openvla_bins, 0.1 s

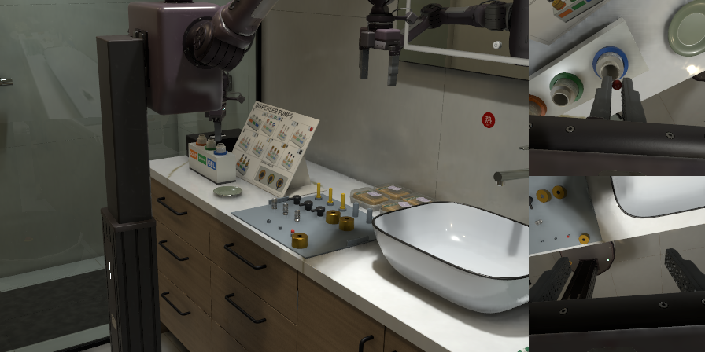R 283 -247 1658, 0 96 29, 44 26 -86, 110. L -170 -142 2443, 0 96 29, -8 29 -95, 11. Base. Camera 746, 0 -96 -29

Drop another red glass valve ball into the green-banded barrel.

128 128 128 128 128 128 255 121 122 143 128 128 128 22 128 128 128
